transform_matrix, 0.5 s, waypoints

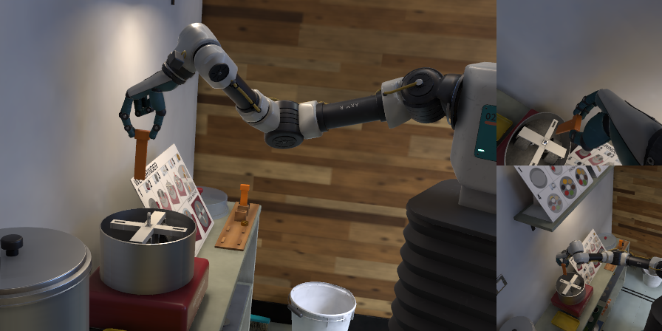R 434 -638 431, 2 -3 -100, 50 -87 3, 27, tips 14 24 124, 24 66 126, 6 67 125, -10 43 57, -22 42 52. Base. Camera 1213 225 692, -78 -57 -27, -61 79 8
matrix: 0.867 0.498 0.020 0.434 0.499 -0.866 -0.026 -0.638 0.004 0.033 -0.999 0.431; gripper: 0.027; thumb: 0.014 0.024 0.124; index: 0.024 0.066 0.126; middle: 0.006 0.067 0.125; ring: -0.010 0.043 0.057; little: -0.022 0.042 0.052
base: 0.000 0.000 0.000

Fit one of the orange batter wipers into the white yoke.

matrix: 0.924 0.383 0.004 0.457 0.383 -0.924 -0.017 -0.675 -0.003 0.018 -1.000 0.361; gripper: 0.012; thumb: 0.017 0.035 0.122; index: 0.023 0.059 0.124; middle: 0.006 0.063 0.124; ring: -0.010 0.042 0.056; little: -0.021 0.042 0.051
